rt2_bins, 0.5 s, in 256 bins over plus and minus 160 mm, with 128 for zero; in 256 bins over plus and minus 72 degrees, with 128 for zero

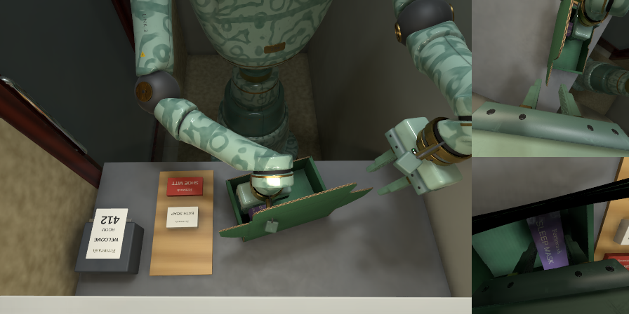R 517 -156 889, 0 -9 -100, 3 -100 9, 54. L 584 52 1090, -4 -27 -96, -100 -1 5, 35. Base. Camera 708 -246 1597, -43 9 -90, 26 96 -2

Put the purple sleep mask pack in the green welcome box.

0 128 128 119 128 128 128 94 128 128 128 128 128 128 173 128 128 128
